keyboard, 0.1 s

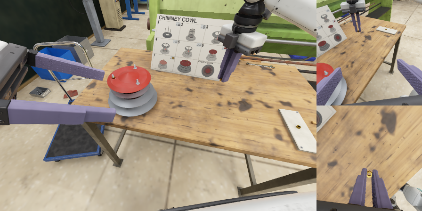R 253 306 406, 3 100 -4, 36 -4 -93, 12. L -114 177 189, 79 52 31, 41 -8 -91, 128. Base. Camera 475, 0 76 65, 100 0 0

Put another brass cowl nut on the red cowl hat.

R> a19 r3 w1 q4 x4
